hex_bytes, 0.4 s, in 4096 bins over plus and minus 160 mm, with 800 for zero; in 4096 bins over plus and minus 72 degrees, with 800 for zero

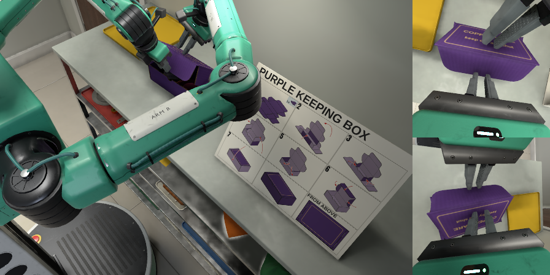R -71 644 878, -47 88 8, -67 -41 62, 16. L -131 674 824, 27 92 30, 74 1 -67, 16. Base. Camera 802, 0 78 62, 100 0 0

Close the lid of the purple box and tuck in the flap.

82C7EB844800800800DA486F80A922800800800D9D800800800
